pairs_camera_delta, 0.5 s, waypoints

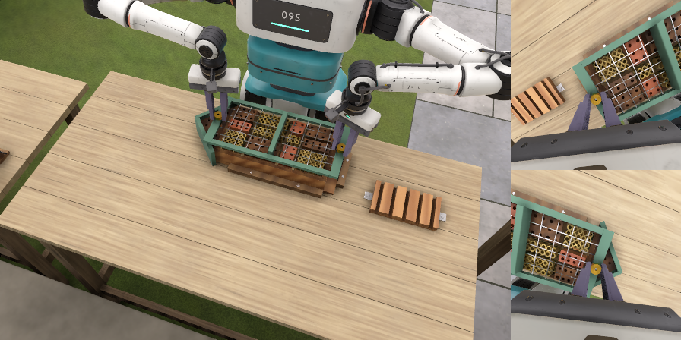R -106 -160 1218, -1 55 83, -99 -12 7, 23. L 236 -61 1154, -1 56 83, -77 -54 36, 25. Base. Camera 1029, 1 -56 -83

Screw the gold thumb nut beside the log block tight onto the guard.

R: position x=+0 y=+0 z=+0 grip=-11 | L: position x=+0 y=+0 z=+0 rotation rx=-0.2 ry=+22.4 rz=+33.4 grip=+15
